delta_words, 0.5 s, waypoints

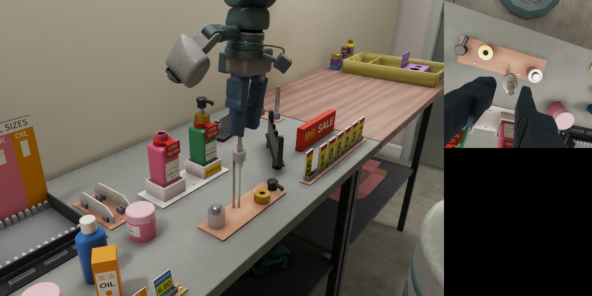R 28 283 676, -7 99 -7, -64 -10 -76, 27. Camera 474, 0 43 90, 100 1 0

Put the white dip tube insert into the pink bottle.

R right 1 down 33 away 2
